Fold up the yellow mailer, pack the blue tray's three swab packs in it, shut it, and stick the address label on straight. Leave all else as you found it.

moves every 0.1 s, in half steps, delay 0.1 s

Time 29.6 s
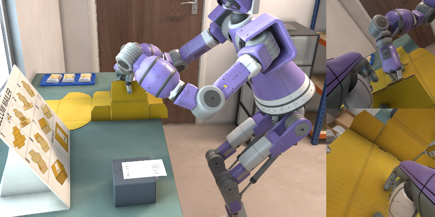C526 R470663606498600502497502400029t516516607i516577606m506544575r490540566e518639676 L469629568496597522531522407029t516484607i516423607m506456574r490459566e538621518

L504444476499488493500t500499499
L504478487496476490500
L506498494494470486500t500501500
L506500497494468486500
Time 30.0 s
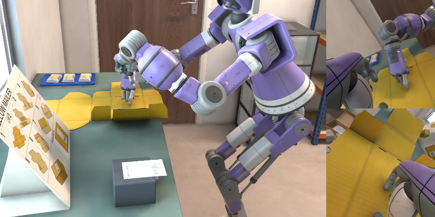C526 R470663606498600502497502400029t516516607i516577606m506544575r490540566e518639676 L471619564498598520542519411027t516482606i516423607m506456574r490460566e538616516

L506500497494470486500
L506500497494470486500t500501500
L506498497494470486500
L506498497493470485500
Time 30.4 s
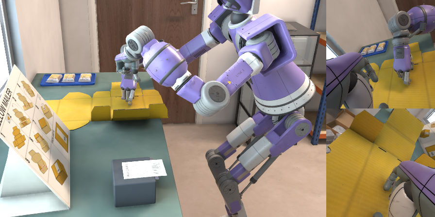C526 R470663606498600502497502400029t516516607i516577606m506544575r490540566e518639676 L473619563504599516563510423028t516483607i516423607m506456574r490460566e540615513

L506500497493470485500
L506500497493470487500
L506498497493470487500
L506498497494472486500
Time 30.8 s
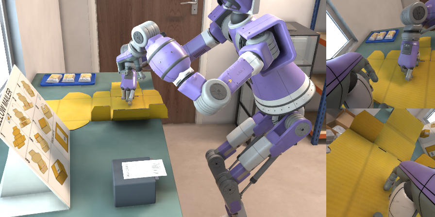C526 R470663606497600502497502400029t516516607i516577606m506544575r490540566e518639676 L476618563511599512579499439029t516483607i516423607m506456574r490460566e540613512

L503500497497482492500
hold
L496504499
Rt499499500
hold
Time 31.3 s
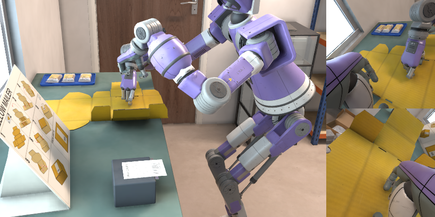C526 R470663606497600502497502400029t516516607i516577606m506544575r490540566e518639676 L477618562515598511585494448029t516483607i516423607m506456574r490460566e540612511

Lt500502504i500497506m500500504r500500501
Lt503509512i500488514m499499520r500502513
Lt500518516i502478516m498478542r499493537
Lt497523512i504477509m498445544r497456553
Lt499518504i505487502m499447527r498439540
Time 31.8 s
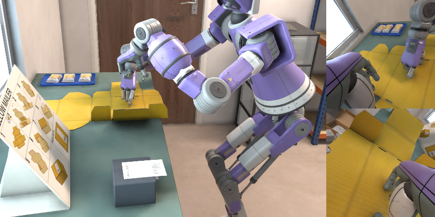C526 R470663606497600502497502400029t516516607i516577606m506544575r490540566e518639676 L477618562515598511585494447047t518493619i516408622m505453599r490462583e540612512

Lt499510499i503495499m500463507r499449515
Lm500483500
Lr500487498
hold
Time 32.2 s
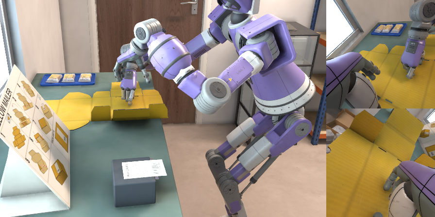C526 R470663606497600502497502400029t516516607i516577606m506544575r490540566e518639676 L477618562515598511585494447096t516511623i521395624m504397626r488401623e540612512

Rt500500499
hold
hold
R506496517503500497500t500499500 L492506511500490497500t500491502i500509502m500504500r500504500
R512462534 L488512524500480497500t500485502i500515502m500510500r500510500
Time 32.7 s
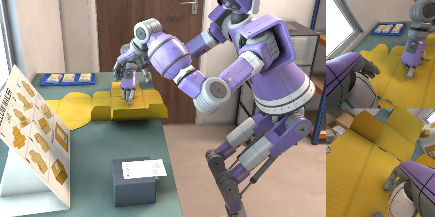C526 R470663606497600502497502400028t516517607i516577606m506544575r490540566e518640676 L477618563515598511585494447096t515512623i521394624m504394626r487393622e540612512

R520452556497500497500i499507502 L489514531500476497500t500484501i500515501m500511500r500511500
R528454577493500499500i501493497 L492512531499474499500t500489500i500511500m500511500r500511500
R534466589490500499500i502490496 L490512533499474499500t499490500i500510500m500511500r500512500
R535478584490500499500i501491497 L488512533500474497500t499488500i500511500m500511500r500511500
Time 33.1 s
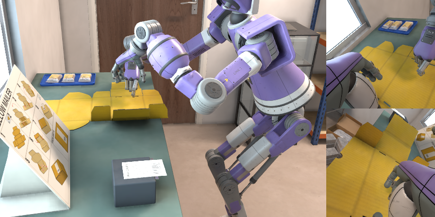C526 R474655617499600500496500400034t516516607i515586611m506544575r490540566e521639685 L474620568515598514592491462071t516495625i521411626m504406626r488405622e538613514

R533506566494500497500i501496498 L489514531500476497500t500488500i500511500m500512500r500511500
R534528548497500497500 L490514530500476497500t500490500i500512500m500512500r500512500
R533542535 L490512530500476497500t500491500i500513500m500512500r500512500
R529546528 L489512531499474499500t500491500i500506500m500513500r500512500
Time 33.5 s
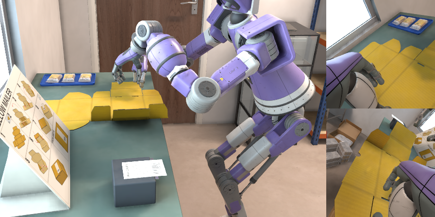C526 R481655631500600494496494400029t516516607i516577608m506544575r490540566e530641698 L472623575514598516597489480043t515481625i521425626m504421626r488420622e534615519

R516530515 L490514530499474499500t500495500i500504500m500508500r500510500
L489514531500476497500t501491497i500508498m500504498r500507500
R500500500 L490516530500476497500t500499500i500503500m500503500r500502500
R500500500 L490518527499478499500t500495499i500503499m500503499r500501500
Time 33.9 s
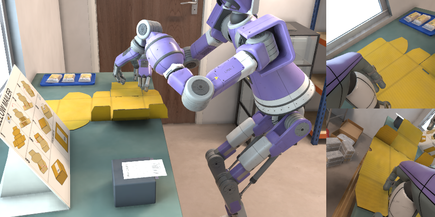C526 R485661635500600494496494400029t516516607i516577607m506544575r490540566e537643702 L470626582513598518599487499023t515472624i521435625m504433625r488434622e530616524

L493526524499482499500t501485496i500508498m500506499
L495532517500486497500t500499500i501500500m500501500
L497538509t501493498i500503499m500502499
L500540503500498500500t499509503i500494502m500498501e510514496
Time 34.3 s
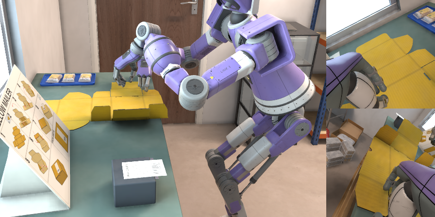C526 R485661635500600494496494400029t516516607i516577607m506544575r490540566e536643702 L468631587512597519598486513007t516462622i521442624m504437624r488435622e528618529

L500540500i500496501
L500540500
L500540500
L500540500
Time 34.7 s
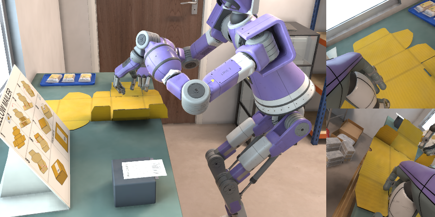C526 R485661635500600494496494400029t516516607i516577607m506544575r490540566e536643702 L468639587511597519598486514019t515470625i521436625m504436625r488435622e530621529

L501540499
L500538500
L500534500
L500528500
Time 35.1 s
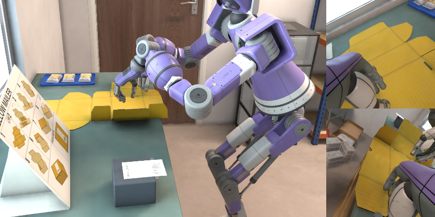C526 R485661635500600494496494400029t516516607i516577607m506544575r490540566e536643702 L468648587512597519598486514020t515471625i521436625m504436625r488435622e533625528

L500526500
L500522500
L500520500
L500518500
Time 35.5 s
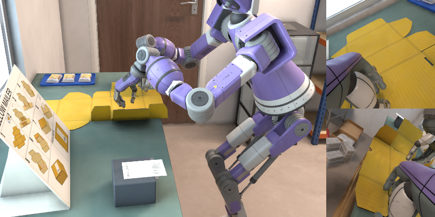C526 R485661635500600494496494400029t516516607i516577607m506544575r490540566e536643702 L468653587511597519598486514020t515471625i521436625m504436625r488435622e535628528

L500516500
L500516500
hold
L500504500
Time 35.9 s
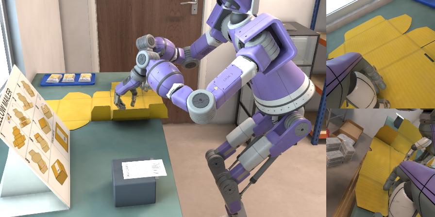C526 R485661635500600494496494400029t516516607i516577607m506544575r490540566e536643702 L468657587511597519598486514020t515471625i521436625m504436625r488435622e536630528

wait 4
L503498500
hold
hold
hold
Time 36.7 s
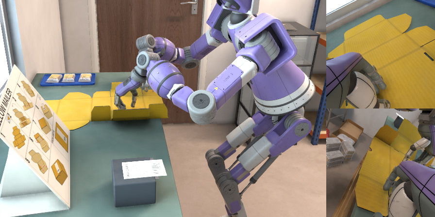C526 R485661635500600494496494400029t516516607i516577607m506544575r490540566e536643702 L468657587511597519598486514020t515471625i521436625m504436625r488435622e536630528

L500502500
L500508500
L500512500
L501516501
L501520501
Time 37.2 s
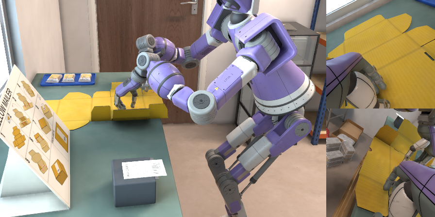C526 R485661635500600494496494400029t516516607i516577607m506544575r490540566e536643702 L468658587511598519598487514019t515471625i521436625m504437624r488436621e536630528

L503526500
L504526501m500497502
Lr499496502
Lm500495503
Li500498501m500494504r499495502
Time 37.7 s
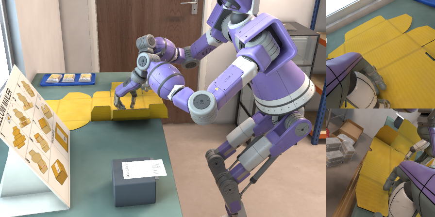C526 R486661635500600494496494400029t516516607i516577607m506544575r490540566e536643702 L467658587509598518598488514018t515471625i521437625m504439623r488438620e537630528

Lm499493504r499494503
R499506499 L506528500r499493503
R500516494 L506530500m500492505
R500520492499500501500 L506534500m500491505r499492503
R501512487 Li500497501m500490505
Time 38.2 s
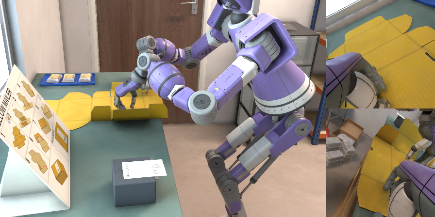C526 R486663634500600494496494400029t516516607i516577607m506544575r490540566e537643702 L467658587509598518598489514018t515471625i521437625m504439623r488438620e537630528

R500504483 Lr499491503
R500504480t500501500 Lm499489505r499490504
R501502482 L506536500m499488506
R500498483 Li500496501m500487506r499489504
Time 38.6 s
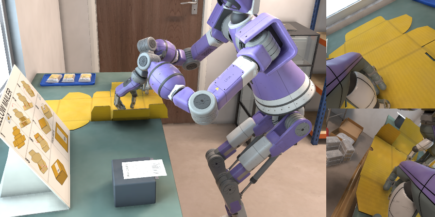C526 R486663632499600495496494400032t516514608i516577607m506544575r490540566e537644701 L467658587508598518598489514018t515471625i521437625m504439624r487438621e537631528

R500492486496500499500 Li500496500
R498484487493500499500t501505497 Lm500486506r500488504
R498476487493500499500t500506497 Li500496500m500485506
R498470482491500497500t500507496 Lr499487504
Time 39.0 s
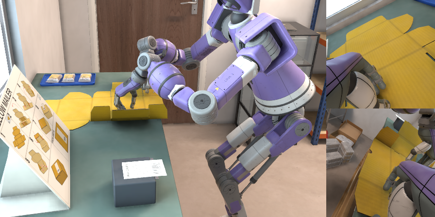C526 R486661632499600492496492400032t517513609i516577607m506544575r490540566e537644701 L467658587508598517598489514019t515471625i521435625m504439624r488437621e537630528

R498466476491500497500t499507496 Lm500484507
R500466472490500499500 Li500499501r499487504
R502468463489500497500t498506496 Li500500501m500483507
R502472455489500497500 Lr499487504
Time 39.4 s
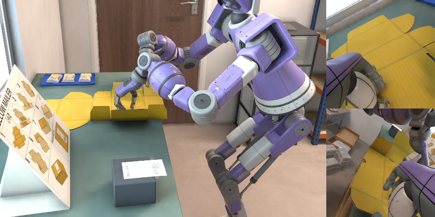C526 R487653628500599487496487401029t517516607i516577607m506544575r490540566e534643700 L468658587508598517598489515020t515471625i521433626m504438624r488436621e537630528

R502482449489498497500t498504497 Li500501500
R502492446489498497500t498501499 Li500502499m500483506r499487503
R501502450489500497500 Li500503499m499482506
R500512458t498497501
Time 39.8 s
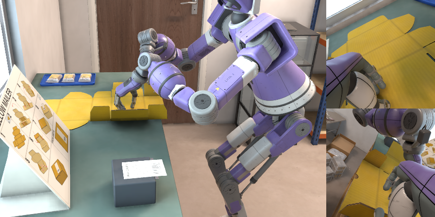C526 R489647618501598479496479402023t517522604i516577607m506544575r490540566e531643695 L468658587508598517598489515020t515471625i521435625m504437625r488436621e537630528

R500522463496500499500t498495501e505518472
R500534463t498493502 Lm500481506r499487503
R501534465t499495501 L504536504m500481507
R501534467 Lm500480507r499486504
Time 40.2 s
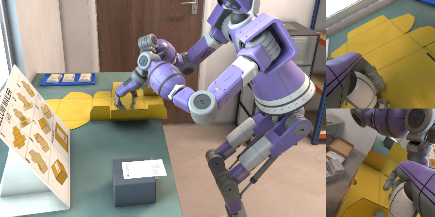C526 R489651610502597477496477403027t515518606i516577607m506544575r490540566e531647689 L468658587508598517598489515019t515471625i521436625m504437624r488436621e537630528

R500536472t500497500
R500536477 Lm500480507
R500534483t501498500
R497524492
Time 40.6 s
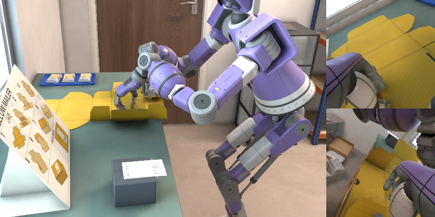C526 R490658605502597477496477403030t514515607i516577607m506544575r490540566e533650686 L468658587508598517598489515020t515471625i521436625m504437625r488435622e537630528

R494494500
R494448511t501500499 Lm500480506r498486503
R480418523503500500500
R455424532507500501500t501501499 Lm500479506
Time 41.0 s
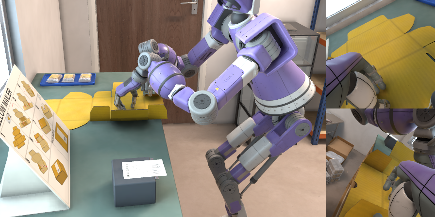C526 R490652606501597477496477403030t515515607i516577607m506544575r490540566e532649686 L468658587508598517598489515020t515471625i521436625m504437625r488435622e537630528

R427448535511500500500
R404476535516500501500
R394502534517500503500
R390512535517500505500
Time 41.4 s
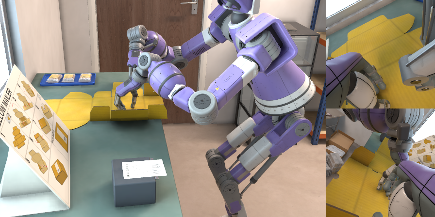C526 R474643614500599486496486401029t516517607i516577607m506544575r490540566e520638685 L468658587508598517598489515020t515471625i521436625m504436625r487435622e537630528

R396520535511500511500
R397528536504500518500 L501536504
R396536538499502521500 Lr499487503
R397538536497502523500
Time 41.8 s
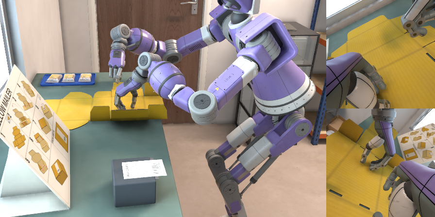C526 R452647622492599492498492400029t516517607i516577607m506544575r490540566e513629682 L468658587508598517598489515020t515471625i521436625m504436625r487435622e537630528

R410546532497500520500
R441556520500500514500
R466556512500500508500
R484534504 Lm501479506
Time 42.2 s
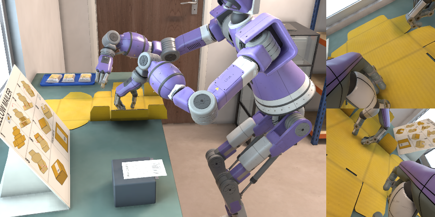C526 R437656628480598491498491400029t516517607i516577607m506544575r490540566e510626679 L468658587508598517598489515020t515471625i521436625m504436625r488435622e537630528

hold
R496504499
hold
R496512499500502500500
R499526499500506500500 Lr498487503
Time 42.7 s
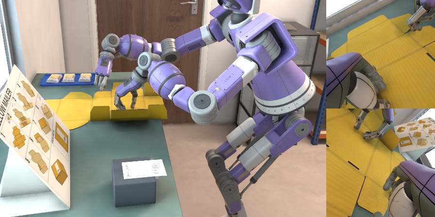C526 R436659628479597491499490400029t516517607i516577607m506544575r490540566e510627679 L468658587509598517598489515020t515471625i521436625m504436624r488435621e537630528

R500532497500508500500
R499522493
R497512489
R497508486
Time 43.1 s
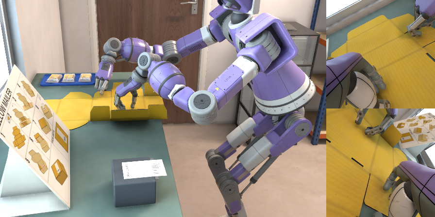C526 R436663628478597492494490401029t516517607i516577607m506544575r490540566e512630679 L468658587508598517598489515020t515471625i521436625m504435625r487435621e537630528

R498506484
R498506484 Lm500481506
R498504482t501501500 Lr499488503
R498500484 Lm499482506
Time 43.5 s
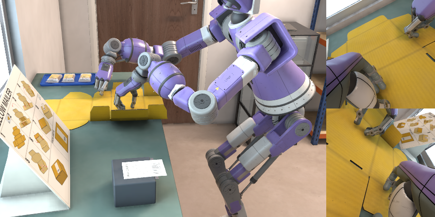C526 R436663626478597492494491401030t515515607i516577607m506544575r490540566e512630678 L468658587508598517598489515020t515471625i521436625m504435625r487435622e537630528

R497494486496498499500 Lr500488503
R498486487493500499500t501504498
R498478484493500499500
R500474480493500499500t501506497 Lm499483506
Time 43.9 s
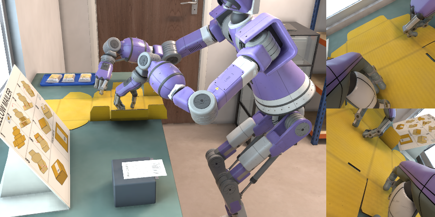C526 R436661625479597490494489401032t515513609i516577607m506544575r490540566e512630678 L468658587508598517598489515020t515471625i521436625m504435625r487434622e537630528

R500468475491500497500 Lr500489503
R501466467490500499500t502507496
R502468458489498497500
R504474450489498497500t503507496 Lm500484506
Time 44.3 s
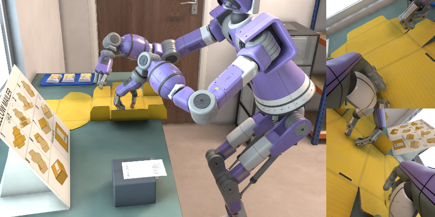C526 R436654623479597486494484401031t514514608i516577607m506544575r490540566e511628678 L468658587508598517598489515020t515471625i521436625m504435625r487434622e537630528

R502484449489500497500 Lr500490503
R504494448489500497500t503500499
R501494456489500497500t501498500 Lm500485506r500490503
R500502460493500499500t500497500 Lr500490503
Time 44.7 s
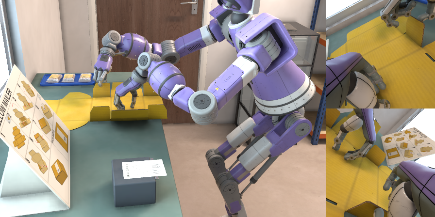C526 R438648612480596478495477403024t517522605i516577607m506544575r490540566e510628673 L468658587508598517598489515020t515471625i521436625m504435625r488434622e537630528

R498514462t500497500
R500526463t499496501 Lr499491503
R500534466 Lm499486506
R500538469t499497500
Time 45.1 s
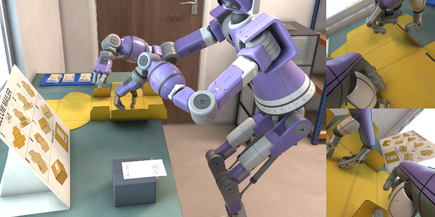C526 R438650604481595475495474404027t517519606i516577607m506544575r490540566e510629669 L468658587508598517598489515020t515471625i521436625m504435625r488434622e537630528

R500540472t499498500
R498538476t499498500
R497534483t499498500
R497524492
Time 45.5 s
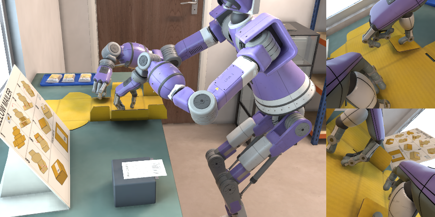C526 R439658598481595475495474404029t516516607i516577607m506544575r490540566e511631665 L467658587508598517598489515020t515471625i521436625m504436625r487435622e537630528

R497498500
R496458510
R496424524500500497500
R503420542503500494500
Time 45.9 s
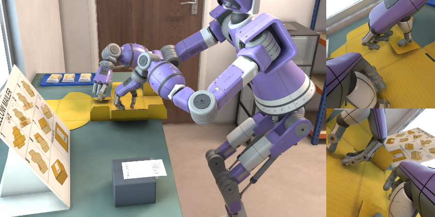C526 R439656598480595476495474404030t515515607i516577607m506544575r490540566e510631665 L467658587508598517598489514020t515471625i521436625m504436625r487435622e537630528

R512444562508500491500t501501500
R519472580514498486500 Lr500491503
R524498587518498481500t500501500
R526508590518498481500
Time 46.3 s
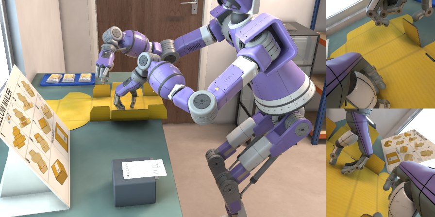C526 R442643611486597481494480402029t516516607i516577607m506544575r490540566e509626673 L467658587508598517598489514020t515471625i521436625m504436625r487435622e537630528

R529514593517498483500
R528520592513498487500
R528526592508500491500 Lm500486506
R526530587
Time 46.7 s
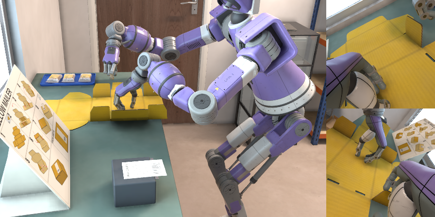C526 R450645631497600492493492401029t516516607i516577607m506544575r490540566e511626684 L467658587508598518598489514020t515471625i521436625m504436625r488435622e537630528

R528534589 Lr499491503
R528536592
R523540576
R513552547
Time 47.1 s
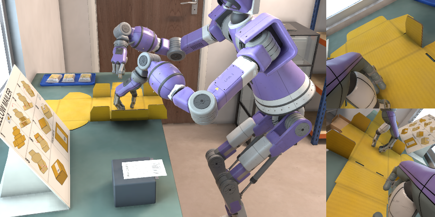C526 R456652650498600494493494400029t516516607i516577607m506544575r490540566e520630697 L467658587508598517598489514020t515471625i521436625m504436625r488435622e537630528

R503550520
R499530507
hold
hold
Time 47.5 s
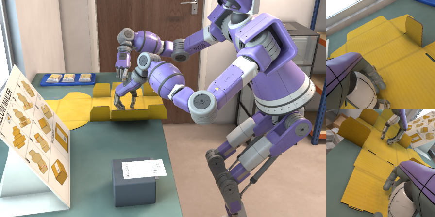C526 R459660657499600494493494400029t516516607i516577607m506544575r490540566e525633701 L467658587508598517598489514020t515471625i521436625m504436625r488435622e537630528

hold
hold
R496502499
R493504499
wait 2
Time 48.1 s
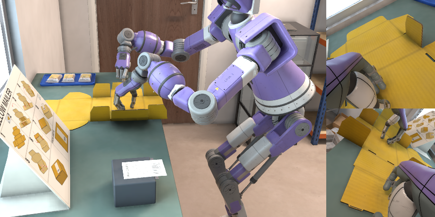C526 R458660657499600494493494400029t516516607i516577607m506544575r490540566e525633701 L467658587508598517598489514020t515471625i521436625m504436625r488435622e537630528

hold
R494516497500498497500
R494528494500496497500
R494522489
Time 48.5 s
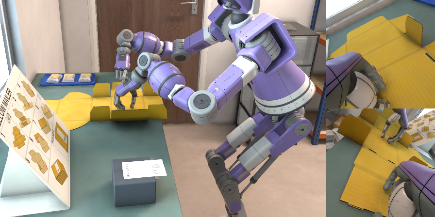C526 R458662656500600494494494400029t516516607i516577607m506544575r490540566e524633700 L467658587508598517598489514020t515471625i521436625m504436625r488435622e537630528

R497510483 Lm499485506
R498506482
R500504480
R500500483496498499500
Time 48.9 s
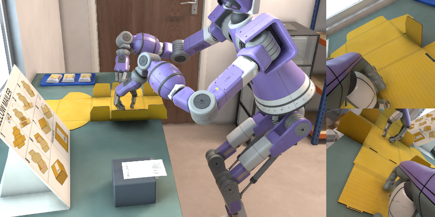C526 R458663655500600495494495400030t515515607i516577607m506544575r490540566e524634699 L467658587508598517598489514020t515471625i521436625m504436625r487435622e537630528

R500494486489498497500
R498484487483500497500t502504498
R498472487477500497500t502505497 Lm500485506r500490502
R498462484470500496500t502507496
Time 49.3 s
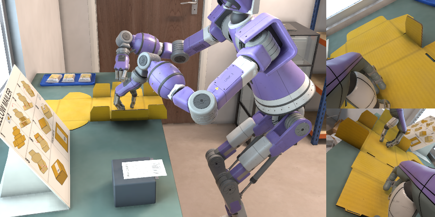C526 R458660654501599487495487401033t515512609i516577607m506544575r490540566e524634699 L467658587508598517598489515020t515471625i521436625m504436625r487435622e536630528

R500458480466500495500
R501460473465500493500t502508496
R501462467462500493500
R502468460460500495500t502506497 Lm501485506r499492502
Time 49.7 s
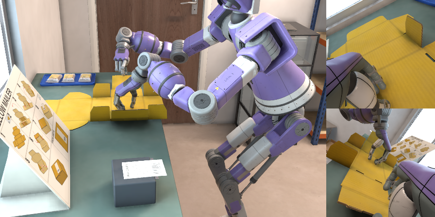C526 R458650652503593464494464407029t516516607i516577607m506544575r490540566e523634698 L467658587508598517598489515020t515471625i521436625m504436625r488434622e537630528

R502476458462500493500
R501488462472500495500t500501499
R500492475483500497500t499499499 Lr499493502
Rt499498500
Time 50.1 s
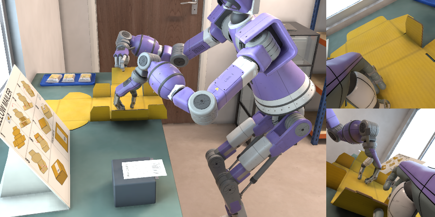C526 R459644643506583444493445417024t517521605i516577607m506544575r490540566e524637694 L467658587508598518598489514020t515471625i521436625m504436625r488434621e537630528

R497502494t499497500
Rt499496500 Lr499493503
Rt499496500
Rt500497500 Lm500484506
